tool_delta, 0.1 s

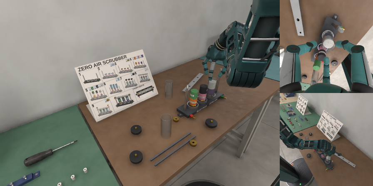R 365 378 736, 0 100 1, 45 0 -89, 60, tips 0 -39 153, 33 19 153, -33 19 153. Base. Camera 1336, -4 53 84, 100 8 0

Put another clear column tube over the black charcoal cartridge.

R476480490499499491501t500500500i500500500m500500500 B500500500
